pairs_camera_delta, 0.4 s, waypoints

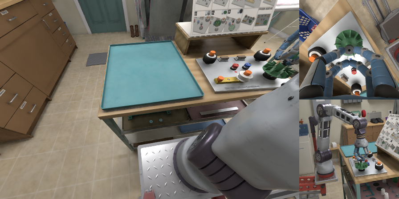R 520 -161 385, -1 58 81, -50 70 -51, 18, tips 18 -16 146, 18 18 146, -18 6 142, -18 -6 142. Base. Camera 317, 0 -58 -81

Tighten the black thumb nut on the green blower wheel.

position x=+0 y=+0 z=+0 rotation rx=-0.2 ry=+1.7 rz=+2.4 grip=-15 thumb thumb_x=+0 thumb_y=+11 thumb_z=-4 index index_x=+0 index_y=-17 index_z=-6 middle middle_x=+0 middle_y=-5 middle_z=-2 ring ring_x=+0 ring_y=+5 ring_z=-2 | base forward=+0 left=+0 turn_left=+0.0
